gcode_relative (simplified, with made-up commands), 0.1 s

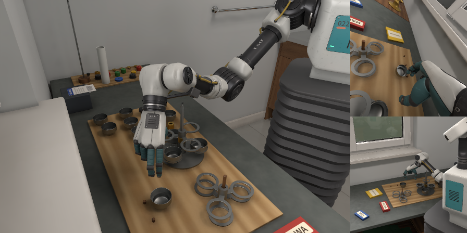R 613 -342 874, 0 -1 -100, 89 46 0, 65, tips 15 6 124, 23 86 126, 6 87 125, -10 40 66, -21 39 59. Base. Camera 1007 -39 1320, -72 -46 -52, -53 85 0

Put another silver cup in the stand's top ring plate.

G91 G1 X10.5 Y9.3 Z-4.4 A-2.0 B-1.0 C-2.5 S64.5
